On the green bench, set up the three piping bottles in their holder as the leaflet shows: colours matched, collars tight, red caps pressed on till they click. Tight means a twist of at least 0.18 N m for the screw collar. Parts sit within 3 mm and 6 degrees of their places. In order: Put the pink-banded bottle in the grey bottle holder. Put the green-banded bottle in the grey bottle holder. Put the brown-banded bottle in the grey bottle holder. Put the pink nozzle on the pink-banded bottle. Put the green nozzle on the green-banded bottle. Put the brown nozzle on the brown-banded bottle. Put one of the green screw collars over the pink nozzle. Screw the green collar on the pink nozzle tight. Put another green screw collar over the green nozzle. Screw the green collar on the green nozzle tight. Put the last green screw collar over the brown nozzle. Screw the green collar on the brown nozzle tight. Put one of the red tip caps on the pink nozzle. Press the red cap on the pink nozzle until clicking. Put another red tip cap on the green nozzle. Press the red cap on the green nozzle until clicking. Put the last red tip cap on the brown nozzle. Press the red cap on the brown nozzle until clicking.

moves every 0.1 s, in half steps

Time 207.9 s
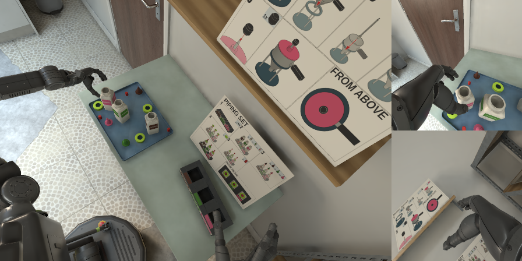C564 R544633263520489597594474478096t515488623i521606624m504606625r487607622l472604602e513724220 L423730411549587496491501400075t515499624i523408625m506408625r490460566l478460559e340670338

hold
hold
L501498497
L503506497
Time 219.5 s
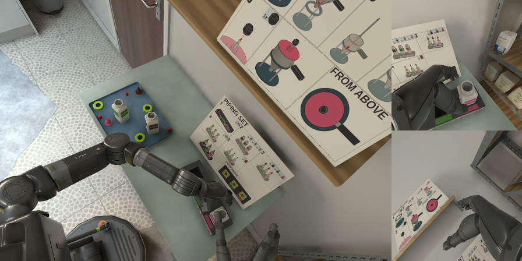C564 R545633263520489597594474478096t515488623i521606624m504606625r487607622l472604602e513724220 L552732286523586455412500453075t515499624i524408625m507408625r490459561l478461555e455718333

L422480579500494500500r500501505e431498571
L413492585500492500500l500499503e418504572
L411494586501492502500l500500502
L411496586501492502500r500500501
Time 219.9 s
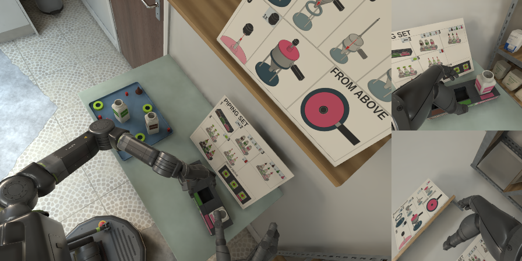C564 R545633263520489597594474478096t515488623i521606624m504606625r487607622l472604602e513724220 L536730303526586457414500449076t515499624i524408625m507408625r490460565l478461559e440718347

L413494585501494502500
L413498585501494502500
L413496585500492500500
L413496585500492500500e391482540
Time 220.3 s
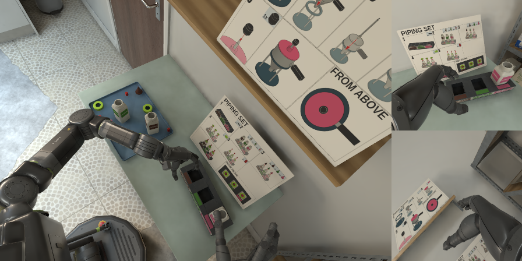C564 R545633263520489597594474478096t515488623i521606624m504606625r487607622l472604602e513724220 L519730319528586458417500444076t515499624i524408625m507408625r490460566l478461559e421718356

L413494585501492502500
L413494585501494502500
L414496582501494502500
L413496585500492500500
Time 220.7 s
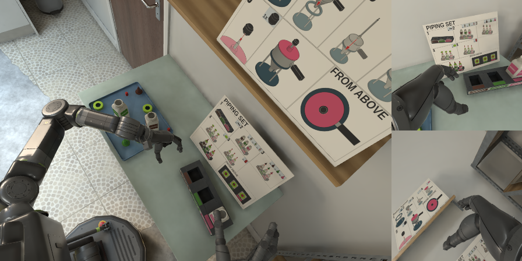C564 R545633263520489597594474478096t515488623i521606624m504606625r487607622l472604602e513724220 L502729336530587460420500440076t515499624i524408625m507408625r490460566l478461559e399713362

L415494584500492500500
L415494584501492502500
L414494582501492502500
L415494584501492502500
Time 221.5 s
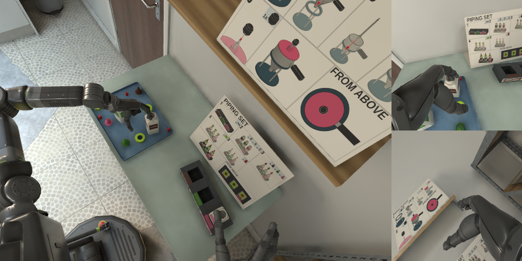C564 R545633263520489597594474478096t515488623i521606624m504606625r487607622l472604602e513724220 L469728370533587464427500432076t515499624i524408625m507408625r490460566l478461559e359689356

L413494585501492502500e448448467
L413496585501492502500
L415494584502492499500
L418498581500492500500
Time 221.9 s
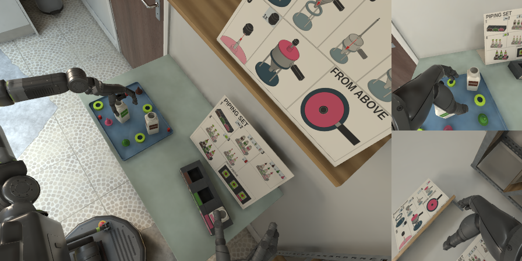C564 R545633263520489597594474478096t515488623i521606624m504606625r487607622l472604602e513724220 L453728387535587466431500428076t515499624i524408625m507408625r490460566l478461559e350680350

L422500575500494500500
L436510562501494502500
L451518546
L475516522
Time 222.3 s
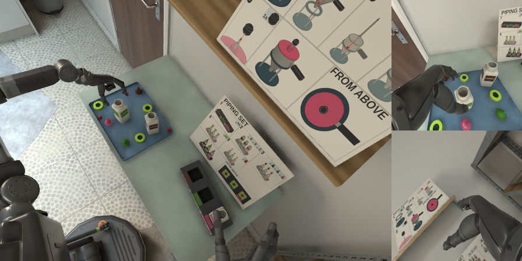C564 R544633263520489597594474478096t515488623i521606624m504606625r487607622l472604602e513724220 L441730398536587467433500426076t515499624i524408625m507408625r490460566l478461559e347679347

L491506509
hold
hold
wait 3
L502498495
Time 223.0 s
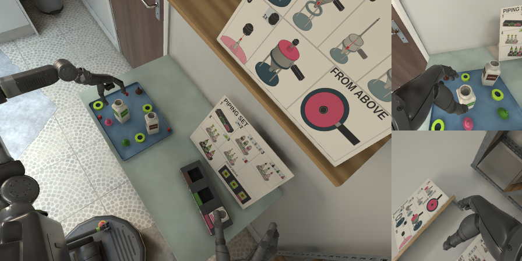C564 R545633263520489597594474478096t515488623i521606624m504606625r487607622l472604602e513724220 L440731399536588467433500426076t515499624i524408625m507408625r490460566l478461559e347679347

hold
L502496495
L501496497
hold
hold
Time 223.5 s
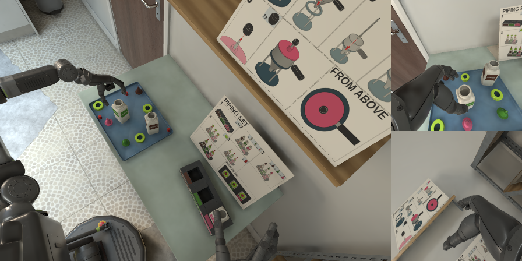C564 R545633263520489597594474478096t515488623i521606624m504606625r487607622l472604602e513724220 L441731398536588467433500426076t515499624i524408625m507408625r490460566l478461559e347679347

L504514494
L507532490
L511548486
L512552488
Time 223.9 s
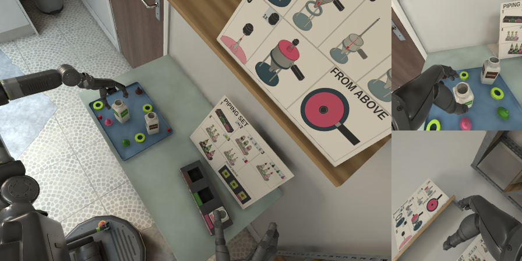C564 R545633263520489597594474478096t515488623i521606624m504606625r487607622l472604602e513724220 L442737397536587467433500426076t515499624i524408625m507408625r490460566l478461559e348680348

L510546489
L508534490
L506518493
L503508497
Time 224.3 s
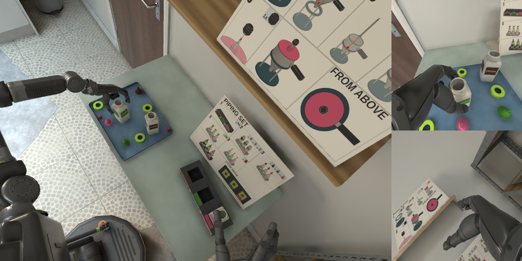C564 R545633263520489597594474478096t515488623i521606624m504606625r487607622l472604602e513724220 L444744396536588467433500426076t515499624i524408625m507408625r490460566l478461559e349681349

hold
L499498498
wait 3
Lt500498500i500503500m500503500
Lt500495500i500505500m500505500
Li500505500m500505500
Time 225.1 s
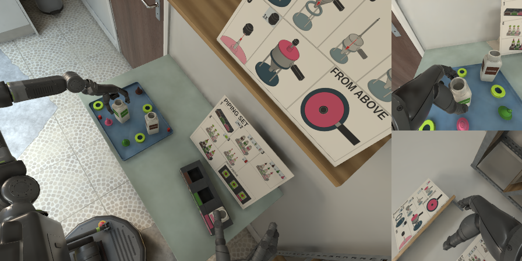C564 R545633263520489597594474478096t515488623i521606624m504606625r487607622l472604602e513724220 L444744396536588467433500426071t515497624i524411625m507411625r490460566l478461559e349681349

Lt500495500i500505500m500505500
Lt500496500i500505500m500505500
Lt500496500i500505500m500505500
Lt500496500i500505500m500505500
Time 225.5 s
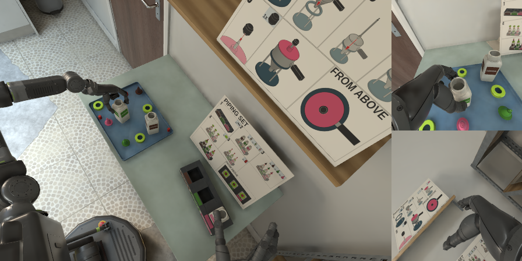C564 R545633263520489597594474478096t515488623i521606624m504606625r487607622l472604602e513724220 L444744396536588467433500426059t515492624i524417625m506417625r490460566l478461559e349681349

Lt500496500i500505500m500505500
Lt500496500i500505500m500505500
Lt500496500i500505500m500505500
Lt500500499i499500500m500501500
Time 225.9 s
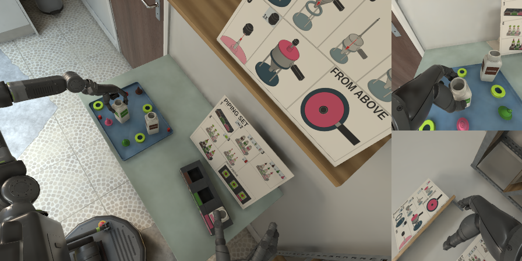C564 R545633263520489597594474478096t515488623i521606624m504606625r487607622l472604602e513724220 L444744396536588467433500426051t515489624i524423625m507423626r490460566l478461559e349681349

Lt500495500i499501500m500502499
Lt501490500i499503500m500503499r500500497l501499498
Lt501487499i500505499m500505498l501499497
L501492497i500506499r500500497
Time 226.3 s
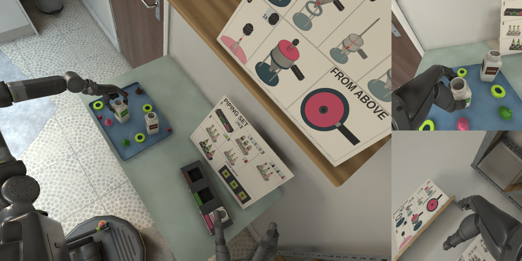C564 R545633263520489597594474478096t515488623i521606624m504606625r487607622l472604602e513724220 L444744396536588467433500426049t515487624i524422625m507422625r490460563l479460557e349681349

L501468497t500488499i500507499m500507499r500500497l501500498
L501436497l501499498
L501404497501504502500r500500497l500500498
L502386495501506502500l500500498
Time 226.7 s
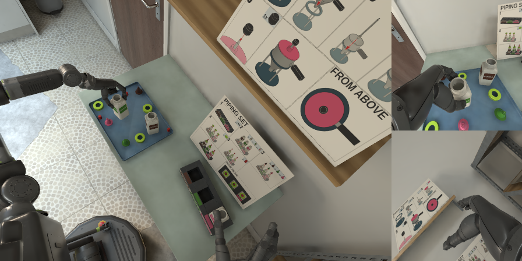C564 R545633263520489597594474478096t515488623i521606624m504606625r487607622l472604602e513724220 L444732396535588467432499427049t515487624i524423625m507423625r490460560l479460555e348680348

L508382490501508502500r500499497l500500498
L521386479501506502500
L544410461500508504500t501487499r500499498l500499498
L564436443500508504500
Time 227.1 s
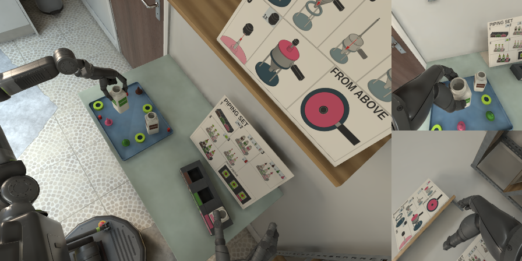C564 R544633263520489597594474478096t515488623i521606624m504606625r487607622l472604602e513724220 L449712391531589466429498430049t515487625i524423625m507423625r490459558l478459552e349680349

L579470427499508503500r500499498
L589488420501506502500
L592502417501508502500
L593506414501508502500
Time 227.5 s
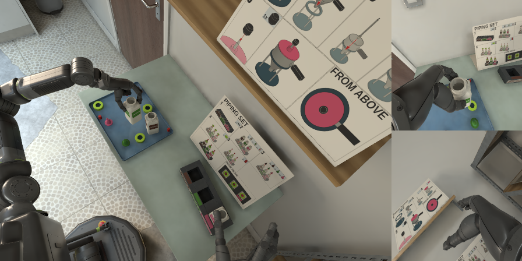C564 R545633263520489597594474478096t515488623i521606624m504606625r487607622l472604602e513724220 L466710376528589465425497433049t515487625i524423625m507423625r490458556l478459552e359689356

L591506415499508503500
L591506415501508502500
L591506415501508502500e611558522
L591508415502508504500e614544514
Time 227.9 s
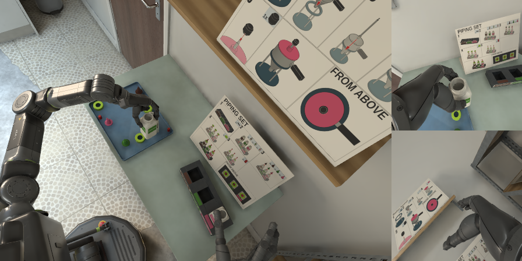C564 R545633263520489597594474478096t515488623i521606624m504606625r487607622l472604602e513724220 L484712360524590463422495437049t515487625i524423625m507423625r490458556l478459551e379703362

L589506416502508504500
L589506416501508502500
L589506414501506502500
L589506416501506502500
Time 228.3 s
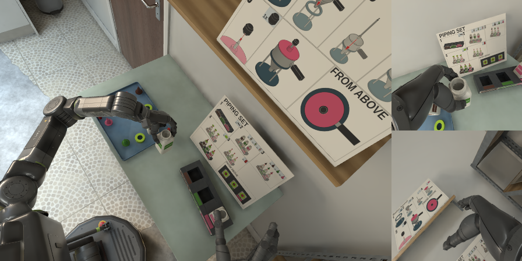C564 R545633263520489597594474478096t515488623i521606624m504606625r487607622l472604602e513724220 L501714345521590463420494441049t515487625i524423625m507423625r490458556l478459551e402709363

L589506416502506504500
L589508416500508504500
L589506416501508502500
L589506416501508502500
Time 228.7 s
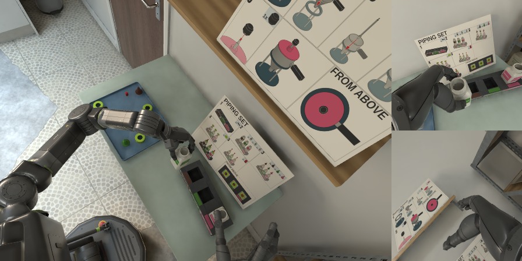C564 R545633263520489597594474478096t515488623i521606624m504606625r487607622l472604602e513724220 L519716329516591462417492445049t515487625i524423625m507423625r490458556l478459551e423711358

L589506416501506502500e598492456
L589506414501506502500e594488451
L589508416501506502500
L588512417501508502500
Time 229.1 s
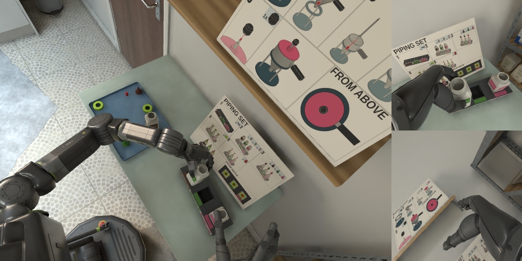C564 R545633263520489597594474478096t515488623i521606624m504606625r487607622l472604602e513724220 L536718313513591462414490449049t515487625i524423625m507423625r490458556l478459551e442709348

L583526421501508502500
L574540430501506502500
L549554454500504500500
L526560475500504500500
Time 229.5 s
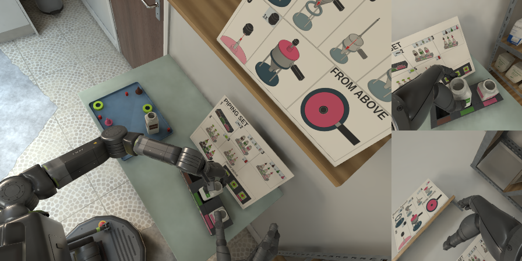C564 R545633263520489597594474478096t515488623i521606624m504606625r487607622l472604602e513724220 L549726301509592461413489453049t515487625i524423625m507423625r490458556l478459551e455710337

L507542492
hold
hold
hold
L498498501
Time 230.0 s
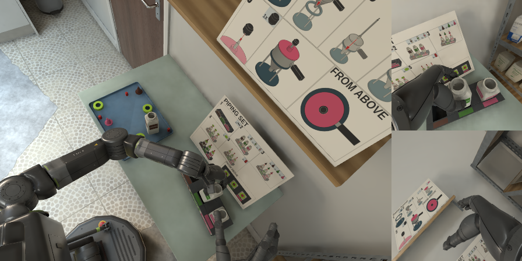C564 R545633263520489597594474478096t515488623i521606624m504606625r487607622l472604602e513724220 L550730301509592461412489454049t515487625i524423625m507423625r490458556l478459551e455713336

Lt502487499m499506499r500499499l500499499
hold
L496498502
L495498502
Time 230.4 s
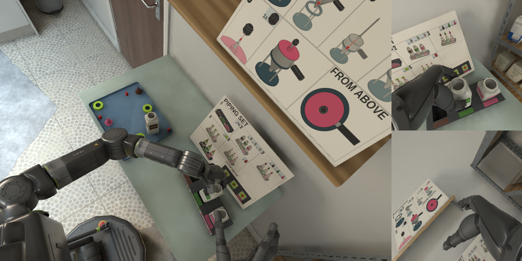C564 R545633263520489597594474478096t515488623i521606624m504606625r487607622l472604602e513724220 L550730301509592461412489453049t516487625i524423625m506423626r490457555l478458551e455713336

hold
hold
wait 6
L498506496501502502500t500487498
L498514496502506504500
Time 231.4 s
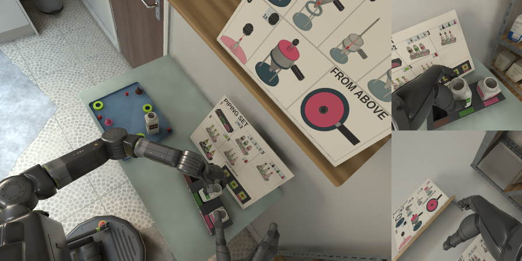C564 R545633263520489597594474478096t515488623i521606624m504606625r487607622l472604602e513724220 L549731301508592461412489454049t515487624i524423625m506423626r490457555l478458551e454713336

L498518496
L499510498
L503504497
L506500495
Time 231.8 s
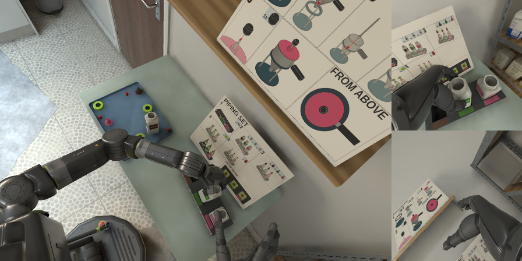C564 R545633263520489597594474478096t515488623i521606624m504606625r487607622l472604602e513724220 L550734301507592462411488456049t515487624i524423625m506423626r490457555l478458551e455714336

L506500495
L503502497501500497500
L496506502499500492500
L488510503497500488500
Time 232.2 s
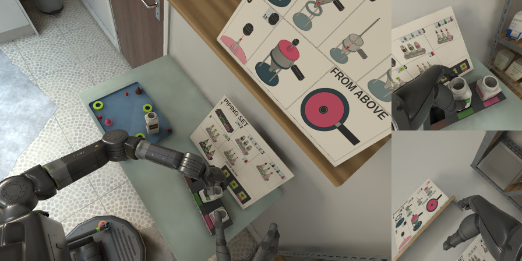C564 R545633263520489597594474478096t515488623i521606624m504606625r487607622l472604602e513724220 L550735301509592461411490456049t516487624i524423625m506423626r490457555l478458551e455715335

L481516506495500485500e463528525
L476522506494500483500
L478530505495500485500t499488499
L484530503497500488500
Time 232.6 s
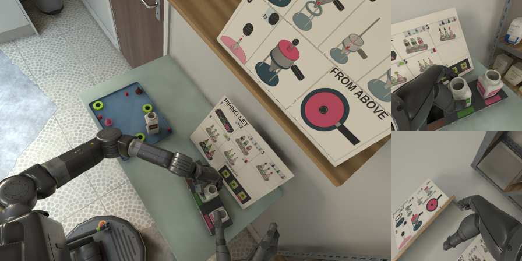C564 R545633263520489597594474478096t515488623i521606624m504606625r487607622l472604602e513724220 L547740302518589459410498456049t515487624i524423625m506423626r490457555l478458551e447721340

L490526502497500493500
L494522501
hold
hold
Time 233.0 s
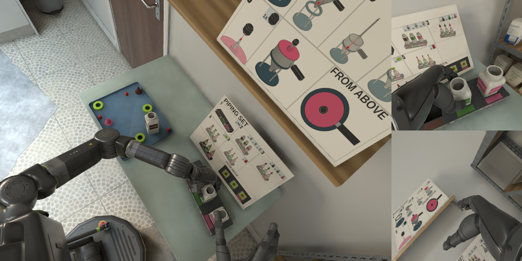C564 R545633263520489597594474478096t515488623i521606624m504606625r487607622l472604602e513724220 L546743302521588458410500456049t514488624i524423625m506423626r490457555l478458551e444725341

hold
Lt500494500i500503500m500503499
Lt499500500i500501500m500501500
Lt500501500i500499500m500499500
Lt500501500i500498500m500498500
L497498499500502500500t500502500i500497500m500497500
L497492499t500502500i500497500m500497500
L497466503t500507500i500491500m500491500r500501504l500501503
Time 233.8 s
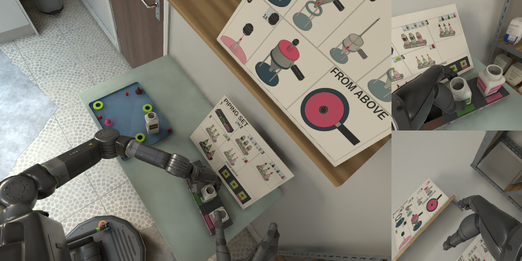C564 R545633263520489597594474478096t515488623i521606624m504606625r487607622l472604602e513724220 L546743302520588457410499457056t514491624i524420625m506420626r490457555l478458551e444725341

L494438507502498499500t501510500i500488500m500488500
L486414517502486499500t501507500r500502507l501502506
L474408529500474500500r500501504l501501503
L456422548500464500500l501502503e481466531
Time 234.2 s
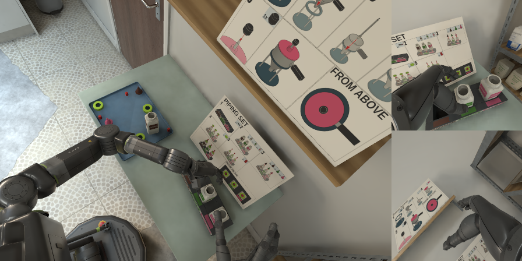C564 R545633263520489597594474478096t515488623i521606624m504606625r487607622l472604602e513724220 L544730305524588460414500449076t515499624i524408625m506408626r490459562l478460556e445719343

L439444565500460500500r500500502l501501503e461476540
L426468579500458500500t500499500e445488543
L421482584500456500500r500500502e436498542
L420494584500456500500r500500502l500500501e434500539
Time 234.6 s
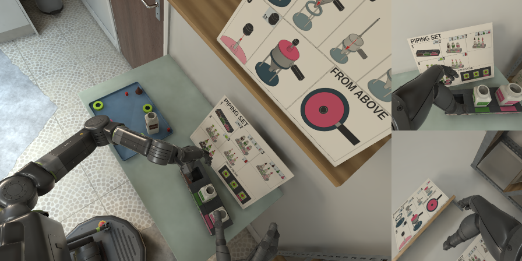C564 R545633263520489597594474478096t515488623i521606624m504606625r487607622l472604602e513724220 L532722320534588468431500428075t515499624i524408625m506408626r490459564l479461559e435716351

L421496584500456500500
L421496584500456500500
L421496584500456500500
L421496584500458500500
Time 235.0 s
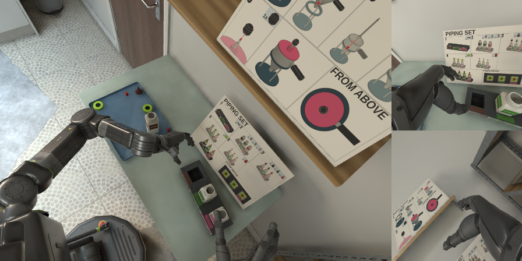C564 R545633263520489597594474478096t515488623i521606624m504606625r487607622l472604602e513724220 L517721336543588479455501411075t515499624i524408625m506408626r490459566l479461559e422716357

L420496584500458500500e434490523
L421496582501456502500e435486521
L422494581501456502500e440482518
L423494583500456500500
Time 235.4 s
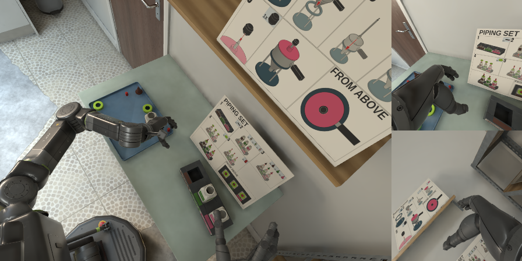C564 R545633263520489597594474478096t515488623i521606624m504606625r487607622l472604602e513724220 L502720353548588492482501402075t515499624i524408625m506408626r490459566l479461559e410714361

L423496583500456500500
L422496581500456500500
L426500579500458500500
L429514576500458500500
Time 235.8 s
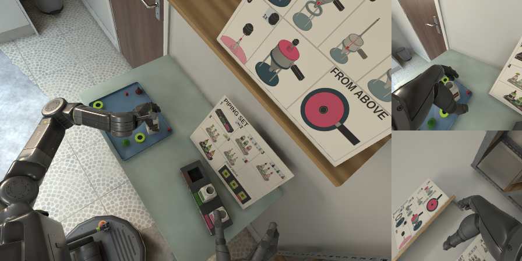C564 R545633263520489597594474478096t515488623i521606624m504606625r487607622l472604602e513724220 L487720370549587506511500401075t515499624i524408625m506408626r490459566l479461559e398711362

L439532565500462500500
L458548543500468500500
L477552521500474500500
L491536504501484502500e499508498
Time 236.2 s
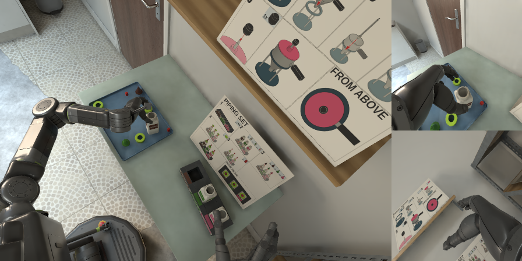C564 R545633263520489597594474478096t515488623i521606624m504606625r487607622l472604602e513724220 L478729380546587516533499406075t515498624i524408625m506408626r490459566l479461559e391713362

L497514499
hold
hold
hold
hold
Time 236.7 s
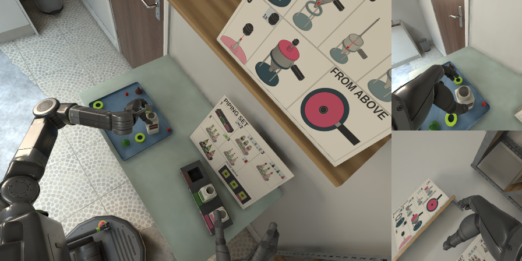C564 R545633263520489597594474478096t515488623i521606624m504606625r487607622l472604602e513724220 L478731380545587518536500407075t515498624i524408625m506408626r490459566l479461559e391713362

hold
L502496495
hold
L502496495
hold
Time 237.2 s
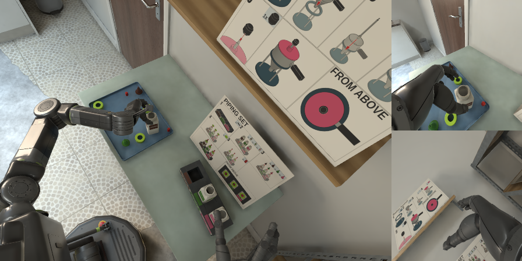C564 R545633263520489597594474478096t515488623i521606624m504606625r487607622l472604602e513724220 L478731380545587517536500407075t515498624i524408625m506408626r490459566l479461559e392713362

hold
hold
L502514499
L506532499
L512548501
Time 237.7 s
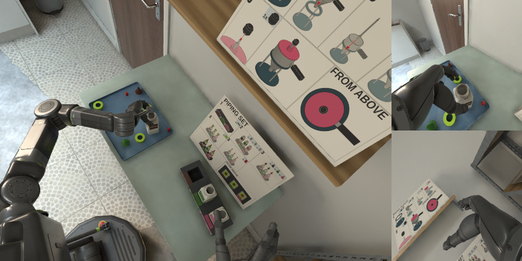C564 R545633263520489597594474478096t515488623i521606624m504606625r487607622l472604602e513724220 L479735380545587518536500407075t515498624i524408625m506408626r490459566l479461559e392714362

L513552501
L512544501
L509534500
L504518500
